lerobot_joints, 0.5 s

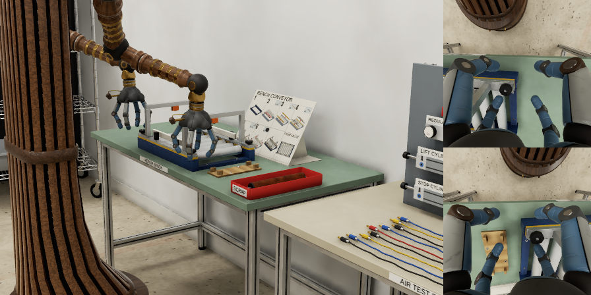R joints -67 58 128 117 -40 -84 -113, 436 -235 896, 0 13 -99, 71 70 9, 109, tips 0 -60 179, 60 0 179, 2 68 179, -59 0 179. L joints 79 66 -130 119 52 -66 9, 429 297 912, 0 -12 -99, -70 71 -8, 100, tips 0 60 179, 60 0 179, 0 -60 179, -60 0 179. Torso joints 581. Base. Camera -934 -2466 1568, 54 80 -24, 83 -56 0
{"right_j1.pos": -66.6, "right_j2.pos": 57.8, "right_j3.pos": 128.3, "right_j4.pos": 117.1, "right_j5.pos": -40.0, "right_j6.pos": -83.9, "right_j7.pos": -113.2, "right_grip.pos": 56, "right_thumb_x.pos": 0.0, "right_thumb_y.pos": -60.0, "right_thumb_z.pos": 178.6, "right_index_x.pos": 59.9, "right_index_y.pos": -0.3, "right_index_z.pos": 178.8, "right_middle_x.pos": 1.8, "right_middle_y.pos": 68.3, "right_middle_z.pos": 179.4, "right_ring_x.pos": -59.4, "right_ring_y.pos": -0.2, "right_ring_z.pos": 178.8, "left_j1.pos": 79.1, "left_j2.pos": 66.3, "left_j3.pos": -130.1, "left_j4.pos": 118.9, "left_j5.pos": 51.9, "left_j6.pos": -65.6, "left_j7.pos": 9.0, "left_grip.pos": 51, "left_thumb_x.pos": 0.0, "left_thumb_y.pos": 59.8, "left_thumb_z.pos": 179.2, "left_index_x.pos": 60.0, "left_index_y.pos": 0.2, "left_index_z.pos": 178.6, "left_middle_x.pos": 0.2, "left_middle_y.pos": -60.2, "left_middle_z.pos": 179.0, "left_ring_x.pos": -59.9, "left_ring_y.pos": 0.2, "left_ring_z.pos": 179.0, "t1.pos": 581.4, "forward.pos": 0.0, "left.pos": 0.0, "turn_left.pos": 0.0}

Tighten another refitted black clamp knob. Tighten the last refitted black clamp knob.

{"right_j1.pos": -69.0, "right_j2.pos": 60.0, "right_j3.pos": 128.7, "right_j4.pos": 120.2, "right_j5.pos": -40.8, "right_j6.pos": -84.1, "right_j7.pos": -112.3, "right_grip.pos": 51, "right_thumb_x.pos": 0.0, "right_thumb_y.pos": -59.9, "right_thumb_z.pos": 178.6, "right_index_x.pos": 59.7, "right_index_y.pos": -0.5, "right_index_z.pos": 178.7, "right_middle_x.pos": 0.2, "right_middle_y.pos": 59.7, "right_middle_z.pos": 178.7, "right_ring_x.pos": -59.6, "right_ring_y.pos": -0.2, "right_ring_z.pos": 178.8, "left_j1.pos": 79.1, "left_j2.pos": 66.3, "left_j3.pos": -130.1, "left_j4.pos": 118.8, "left_j5.pos": 51.9, "left_j6.pos": -65.6, "left_j7.pos": 8.9, "left_grip.pos": 52, "left_thumb_x.pos": 0.0, "left_thumb_y.pos": 59.8, "left_thumb_z.pos": 179.2, "left_index_x.pos": 60.0, "left_index_y.pos": 0.2, "left_index_z.pos": 178.6, "left_middle_x.pos": 0.1, "left_middle_y.pos": -59.9, "left_middle_z.pos": 179.0, "left_ring_x.pos": -60.0, "left_ring_y.pos": 0.2, "left_ring_z.pos": 179.3, "t1.pos": 581.4, "forward.pos": 0.1, "left.pos": -0.5, "turn_left.pos": 0.0}
